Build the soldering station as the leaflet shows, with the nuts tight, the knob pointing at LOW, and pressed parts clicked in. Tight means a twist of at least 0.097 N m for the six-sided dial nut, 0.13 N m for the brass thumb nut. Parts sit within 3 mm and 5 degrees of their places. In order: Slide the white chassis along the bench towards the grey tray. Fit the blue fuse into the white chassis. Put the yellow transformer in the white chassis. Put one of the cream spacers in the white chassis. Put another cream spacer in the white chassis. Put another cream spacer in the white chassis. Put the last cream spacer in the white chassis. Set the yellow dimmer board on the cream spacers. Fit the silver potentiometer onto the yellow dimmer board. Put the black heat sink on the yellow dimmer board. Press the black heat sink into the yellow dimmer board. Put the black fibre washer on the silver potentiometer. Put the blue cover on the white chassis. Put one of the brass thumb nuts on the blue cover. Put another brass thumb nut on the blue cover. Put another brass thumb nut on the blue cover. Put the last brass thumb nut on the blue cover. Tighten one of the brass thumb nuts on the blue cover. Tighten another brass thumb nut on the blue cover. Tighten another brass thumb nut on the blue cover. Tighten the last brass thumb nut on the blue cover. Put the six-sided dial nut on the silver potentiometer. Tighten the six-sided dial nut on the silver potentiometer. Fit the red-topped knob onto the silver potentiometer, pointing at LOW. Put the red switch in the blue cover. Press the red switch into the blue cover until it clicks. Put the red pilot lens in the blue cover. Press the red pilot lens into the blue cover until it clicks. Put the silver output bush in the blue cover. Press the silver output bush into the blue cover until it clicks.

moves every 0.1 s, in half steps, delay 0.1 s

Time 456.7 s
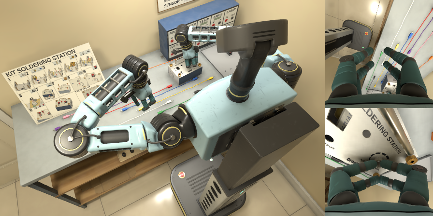C557 R533725465533594494525498597004t519489608i519510609m481506607r481495607e587664443 L470688375500600500428500569022t518518631i519481631m481481631r481519631e430640311

R498502487496584502500t500499500i500501501m500501500r500499500
R500502493497536501500t500497500i500504501m500503500r500497500
R504502498498488499500t500495500i500505501m500504500r500496500
R507502504499440497500t500496500
R508500510504406498500t500498500i500503500
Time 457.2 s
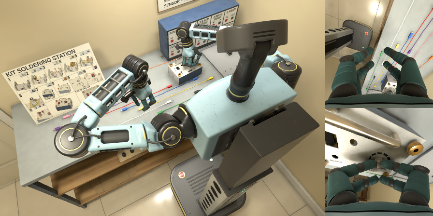C557 R532725464528594481556500583012t519486608i519514610m481509608r481491608e587666443 L471688375500600500428500569022t518518631i519481631m481481631r481519631e430640311

R508498514511382497500t500501500
R504498517521370497500e528476508
R501498517528364501500m500502500r500498500e549472512
R499498516526364507500m500504500r500496500e563474513
R496498514513368510500e574480510
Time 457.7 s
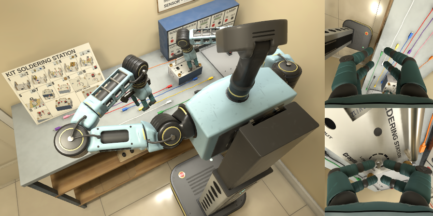C557 R533725468530594518478488597013t519486608i519516610m481511608r481489608e590663444 L470688375500600500428500569022t518518631i519481631m481481631r481519631e430640311

R494500513499374506500t500499500e564482507
R491498511494378491500m500501501r500499501
R488498509498380477500m500501501r500499501
R484496507505382470500t500500501r500499501
R483496504508382472500
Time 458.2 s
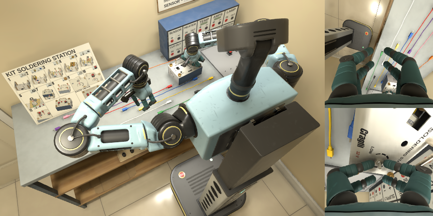C557 R531725471508593535412490546014t519485608i519516610m481514609r481486608e601659445 L471688375500600500428500569022t518518631i519481631m481481631r481519631e430640311

R484498499503380480500i500499499e528484501
R486500500495378490500e542482500
R485500498486376492500
R486500496482378491500t500505500i500495500m500495500r500505500
R487500494488392493500
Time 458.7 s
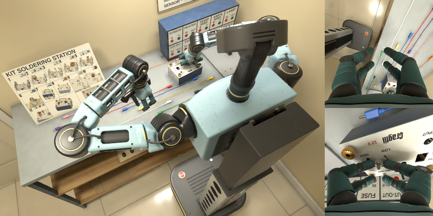C557 R527725471489594533406501466013t519485609i519515609m481515609r481486609e606656445 L471688375500600500428500569022t518518631i519481631m481481631r481519631e430640311

R490498494497414498500t500505499i500495500m500495500
R494500494502446501500t500499500i500501500m500495500r500505500
R498502496502472501500i500501500m500495501
R499502497m500495500r500505500
Rt500502500i500497499m500499499r500501499
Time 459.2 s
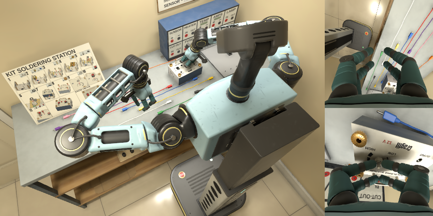C557 R525725470478595522431501427008t519488609i519512609m481507609r481493609e610656445 L471688375500600500428500569022t518518631i519481631m481481631r481519631e430640311

Rt500504498i500495497m500498497r500502497
Ri500495497r500503497
hold
R501504498i500495497m500497497
R501506498t500504498i500494496m500496497r500503497
Rr500504497
Ri500493496m500495497
hold
Rt500505497i500492495m500494496r500505496
hold
Rt500506496i500491494m500494495r500507495
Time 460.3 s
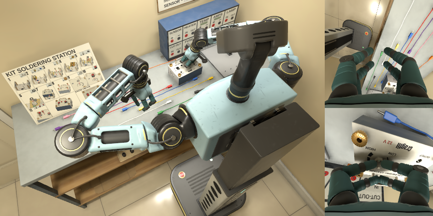C557 R525725470478595522432501427006t519489608i519511609m481505607r481494607e610656445 L471688375500600500428500569022t518518631i519481631m481481631r481519631e430640311

hold
Rt500507496i500489493m500493494r500508495
R503506499500504500500
R504506500498518499500t500508495i500488492m500492493r500508494
R508506503497540501500
R511506505502572504500i500487491m500491493r500509493
R514504504512596507500t500509494i500487490m500490492r500510492e480498502
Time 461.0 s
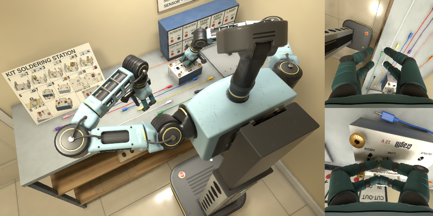C557 R525725470481595523424500435005t519489608i519511609m481505607r481495607e610656445 L471688375500600500428500569022t518518631i519481631m481481631r481519631e430640311

R514504504516596508500e473496502
R513504501516582508500i500486489m500489491r500510491
R509504501513556506500
Rt500510493i500484488m500488490r500511490
hold
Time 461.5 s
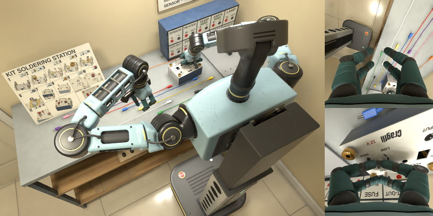C557 R528725471494592538401500483005t519489608i519511609m481505607r481495607e606656445 L471688375500600500428500569022t518518631i519481631m481481631r481519631e430640311

Ri500483486m500488489r500512489
R501506498
hold
R501506498502504501500
R503506499503516499500
R506506499503532502500
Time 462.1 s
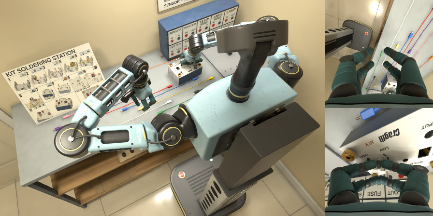C557 R528725471495592539401500487005t519489608i519511609m481505607r481495607e605656445 L471688375500600500428500569022t518518631i519481631m481481631r481519631e430640311

R508506498502554504500
R511506497500568507500
R511506497498568511500
R511508497497558512500
R507508497498540511500
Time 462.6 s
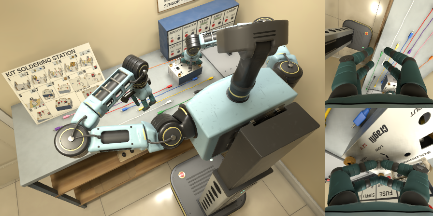C557 R529725471505592539402498519005t519489608i519511609m481505607r481495607e601657445 L471688375500600500428500569022t518518631i519481631m481481631r481519631e430640311

R504506498
hold
hold
hold
hold
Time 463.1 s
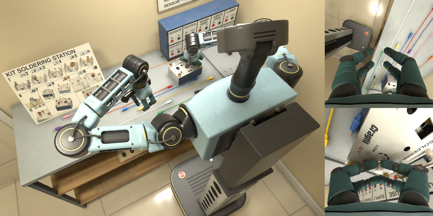C557 R530725471507593536407494535005t519490608i519511609m481505607r481495607e601659445 L471688375500600500428500569022t518518631i519481631m481481631r481519631e430640311

R504506498500516504500
R506508499496528510500
R504508498496528510500
R504506498
hold
R501506498502504501500t500510494i500482484
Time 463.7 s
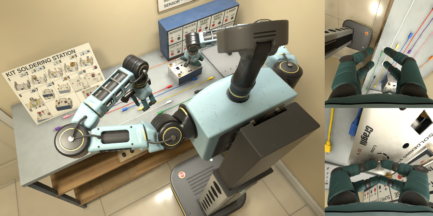C557 R531725471507594533412491546005t519490607i519511609m481505607r481495607e602660445 L471688375500600500428500569022t518518631i519481631m481481631r481519631e430640311

hold
hold
R501502498
R501500498500500500500t500507496i500486488m500490492r500509492e497492501
Rt500503499i500495497m500497498r500503498
Rt500499500i500501500m500501500r500499500
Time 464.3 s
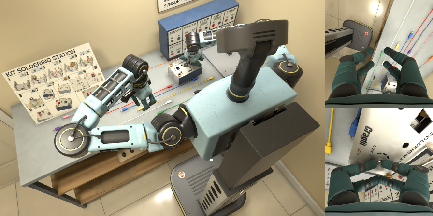C557 R531725471507594533412490546006t519490608i519511609m481505607r481495607e602659445 L471688375500600500428500569022t518518631i519481631m481481631r481519631e430640311

Rt500497500i500504500m500503500r500497500
R501500498t500495500i500505500m500504500r500496500
Rt500496500m500503499
Rt500499500i500501500m500506500r500495500
Rt500500501m500505501r500495501
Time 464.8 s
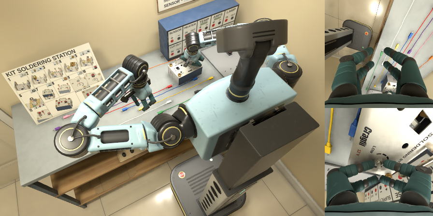C557 R531725471507594533412490547014t519485608i519516609m481510607r481490607e602659445 L470688375500600500428500569022t518518631i519481631m481481631r481519631e430640311

hold
Rm500503501r500497501
Rr500498501
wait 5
R503500499
hold
hold
R504484498
R504468498
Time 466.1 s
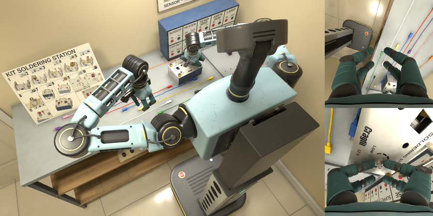C557 R531725471507594533412490547014t519485609i519515609m481515609r481485609e602659445 L471688375500600500428500569022t518518631i519481631m481481631r481519631e430640311

R503444499
R501430498
R501430498
R501442498
R503460499
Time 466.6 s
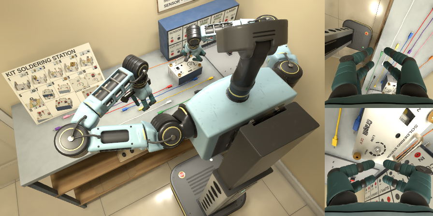C557 R531714471507594533412490547014t519485609i519515609m481515609r481485609e603655445 L471688375500600500428500569022t518518631i519481631m481481631r481519631e430640311

hold
hold
hold
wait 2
Rt500498503i500501502m500502503r500498503
Rt500488514i500512513m500512514r500488514
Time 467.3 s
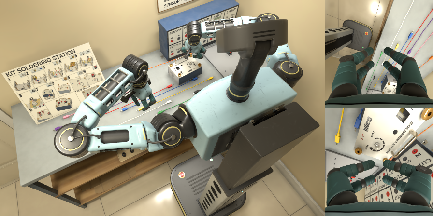C557 R531711471507594533412490547014t519485609i519515609m481515609r481485609e603653445 L471688375500600500428500569022t518518631i519481631m481481631r481519631e430640311

Rt500471521i500531521m500531522r500469522
Rt500460518i500543519m500543519r500457519
Rt500462509i500538510m500538510r500462510
Rt500477501i500525501m500525501r500475501
Rt500490499i500512499
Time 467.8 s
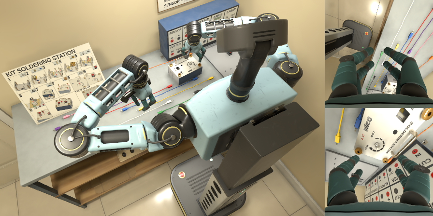C557 R531711471507594533412490547094t519444632i519554632m481554632r481446632e603653445 L471688375500600500428500569022t518518631i519481631m481481631r481519631e430640311

hold
Rm500502500
R501488498r500499500
R501470498
R502444497t500512500i500488500m500488500r500513500
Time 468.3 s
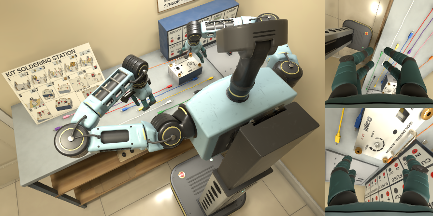C557 R531710471507594533412490547112t518434631i519567631m481566631r481434631e603653445 L471688375500600500428500569022t518518631i519481631m481481631r481519631e430640311

R505418496r500512500
R518406490t500511500i500489500m500489500r500511500e517456496
R537408478t500510499i500490499m500490499r500511499
R562430465499500497500t500511500i500489500m500489500r500511500
R586456450t500511500i500489500m500489500r500511500
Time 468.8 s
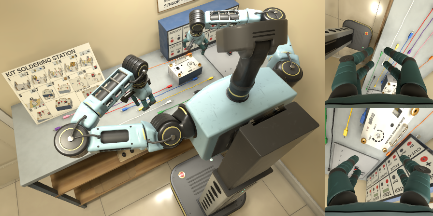C557 R534695469507594534412490546084t519451631i519551631m481551631r481450631e606647445 L470688375500600500428500569022t518518631i519481631m481481631r481519631e430640311

R610480441500502496500t500512500i500488500m500488500r500512500
R631494438t500511500i500489500m500489500r500512500
R647498438500504496500t500511500i500489500m500489500r500512500
R658500443499504494500t500512500i500488500m500488500r500512500
R664500456500504493500t500505500i500488500m500488500r500511500
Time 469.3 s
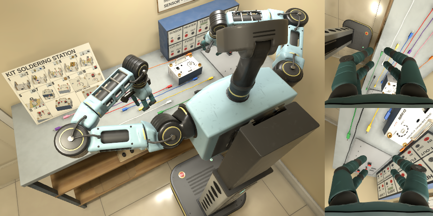C557 R557691458509594534412491547050t519468631i519535631m481535631r481467631e626646441 L471688375500600500428500569022t518518631i519481631m481481631r481519631e430640311

R666502471500504493500t500506500i500495500m500495500r500505500
R665502492500504493500i500495500m500495500r500504500
R660502512500504493500t500508499i500491498m500491498r500509498
R653502538501504491500t500502499i500498499m500498499r500502499
R643500561501504491500t500499500i500499500m500499500
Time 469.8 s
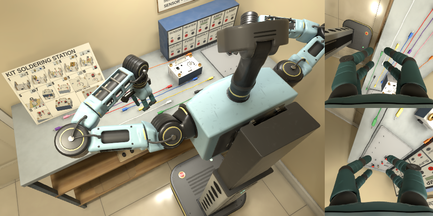C557 R589691456512593534413493549029t519478631i519523631m481523631r481478631e654650422 L471688375500600500428500569022t518518631i519481631m481481631r481519631e430640311

R632500587501504491500r500497501
R621500608501504491500
R609502624501504491500
R596504637
R583518643503504495500
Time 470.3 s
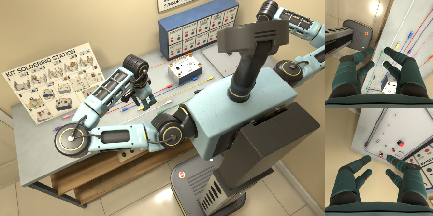C557 R613691475517593534414498551032t519476631i519524631m481524631r481475631e663653409 L471688375500600500428500569022t518518631i519481631m481481631r481519631e430640311

R570546645503504495500
R557582639
R545620625503502495500e456506560 Le500500500
R534642601
R525650574505500496500
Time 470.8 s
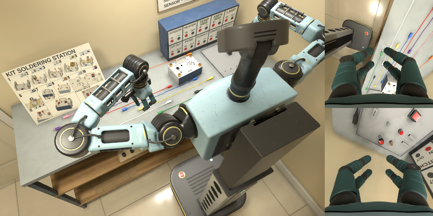C557 R625705502519593532415499553032t519476631i519524631m481524631r481475631e657653419 L471688375500600500428500569022t518518631i519481631m481481631r481519631e430640311

R516638546505500496500
R510614522
R505580508
R502546501
hold
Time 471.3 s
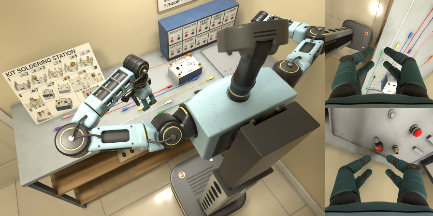C557 R627728510521592534415500553032t519476631i519524631m481524631r481475631e650657426 L471688375500600500428500569022t518518631i519481631m481481631r481519631e430640311

hold
hold
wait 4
R498498499
R497498498
hold
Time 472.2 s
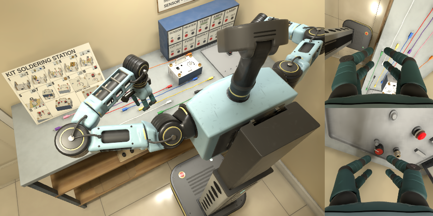C557 R627730510521591534415500553032t519476631i519524631m481524631r481475631e650658426 L471688375500600500428500569022t518518631i519481631m481481631r481519631e430640311

hold
hold
R501510498
R501524498
R501534498
